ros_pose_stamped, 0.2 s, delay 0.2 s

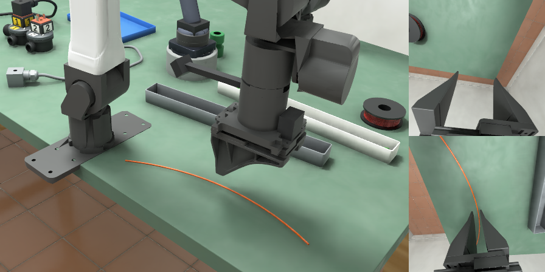R 275 -247 859, 0 1 -100, -12 99 1, 15. L 400 296 959, 6 4 -100, -2 100 4, 75. Camera 590 -696 1264, -52 66 -55, 76 64 5
right_pose: {position: {x: 0.2746, y: -0.2466, z: 0.8594}, orientation: {x: 0.061, y: -0.998, z: -0.004, w: 0.002}}
right_gripper: {position: 0.0150}
left_pose: {position: {x: 0.3998, y: 0.2963, z: 0.9591}, orientation: {x: -0.010, y: 0.999, z: 0.021, w: 0.033}}
left_gripper: {position: 0.0750}

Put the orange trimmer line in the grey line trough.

right_pose: {position: {x: 0.2712, y: -0.2474, z: 0.8418}, orientation: {x: 0.061, y: -0.998, z: -0.002, w: 0.010}}
left_pose: {position: {x: 0.3998, y: 0.2962, z: 0.9592}, orientation: {x: -0.010, y: 0.999, z: 0.021, w: 0.033}}
